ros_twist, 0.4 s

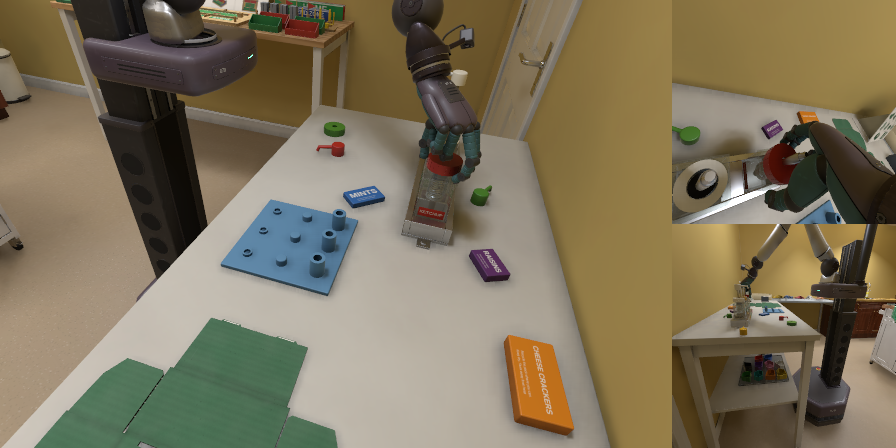R 620 -130 994, -2 0 -100, 77 -63 -2, 67, tips 15 6 124, 24 88 125, 6 88 125, -10 41 64, -21 39 59. Base. Camera 582 -708 1289, -18 76 -63, 96 28 7

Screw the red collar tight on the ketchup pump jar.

twist: {linear: {x: 0.000, y: -0.002, z: 0.002}, angular: {x: 0.00, y: -0.01, z: 1.14}}
gripper: {position: 0.066}
thumb: {thumb_x: 0.000, thumb_y: 0.000, thumb_z: 0.000}
index: {index_x: 0.000, index_y: 0.000, index_z: 0.000}
middle: {middle_x: 0.000, middle_y: 0.000, middle_z: 0.000}
ring: {ring_x: 0.000, ring_y: -0.003, ring_z: 0.001}
little: {little_x: 0.000, little_y: 0.000, little_z: 0.000}
cmd_vel: {linear: {x: 0.000, y: 0.000}, angular: {z: 0.000}}
